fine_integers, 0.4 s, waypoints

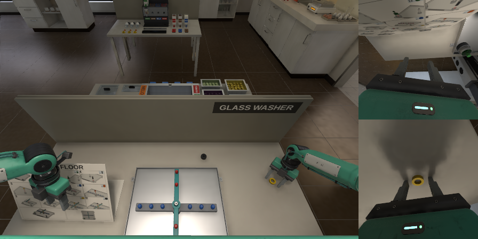R 467 -489 15, -24 24 -94, -71 -71 0, 54. L 299 427 240, -33 10 -94, -31 -95 0, 53. Base. Head 0 48. Camera 133 0 867, 67 0 -75, 0 -100 0
46734,-48915,1501,-27425,11349,4858,5380,29875,42694,23988,-30048,4765,5398,5322,0,0,0,13,8383

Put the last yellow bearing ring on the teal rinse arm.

46725,-48926,1404,-27432,11362,4853,1376,29854,42709,23986,-30059,4767,5395,5322,-1,4,1,16,8391
